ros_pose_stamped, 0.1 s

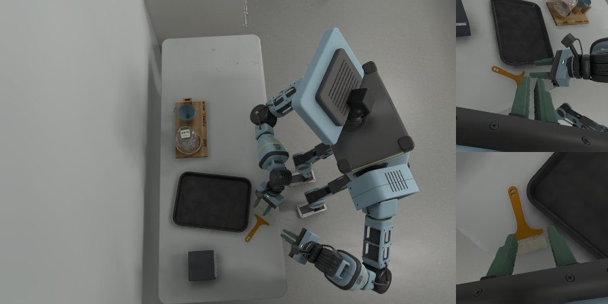R 453 159 91, 44 36 -82, 54 -84 -7, 44. L 418 306 291, 39 -62 -68, -68 -69 24, 8. Base. Camera 649 393 1562, -8 -34 -94, -97 25 -1
right_pose: {position: {x: 0.4534, y: 0.1594, z: 0.0911}, orientation: {x: -0.919, y: -0.260, z: -0.273, w: 0.117}}
right_gripper: {position: 0.0438}
left_pose: {position: {x: 0.4177, y: 0.3057, z: 0.2909}, orientation: {x: 0.865, y: -0.305, z: 0.312, w: 0.248}}
left_gripper: {position: 0.0085}
base: {forward: 0.0000, left: 0.0000, turn_left: 0.000}

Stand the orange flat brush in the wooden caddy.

right_pose: {position: {x: 0.4496, y: 0.1802, z: 0.0820}, orientation: {x: -0.904, y: -0.301, z: -0.285, w: 0.102}}
left_pose: {position: {x: 0.4177, y: 0.3057, z: 0.2910}, orientation: {x: 0.865, y: -0.305, z: 0.312, w: 0.248}}
left_gripper: {position: 0.0092}
